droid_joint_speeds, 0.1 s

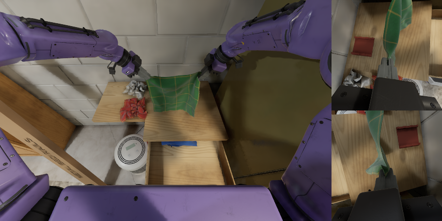R joints 154 -4 -5 90 51 -64 -94, 585 -179 1181, 24 34 -91, 97 1 26, 5. L joints 148 15 20 90 29 -53 -84, 584 94 1180, 21 -57 -79, -97 1 -26, 2. Torso joints 823. Base. Head 0 54. Camera 123 0 1529, 58 0 -81, 0 -100 0

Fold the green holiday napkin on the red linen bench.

[-0.01, 0.00, 0.00, -0.01, 0.00, 0.00, 0.00, 1.00, -0.01, 0.00, 0.00, -0.01, 0.00, 0.00, 0.00, 1.00, 0.000, 0.000, 0.000, 0.00, 0.00, 0.00]
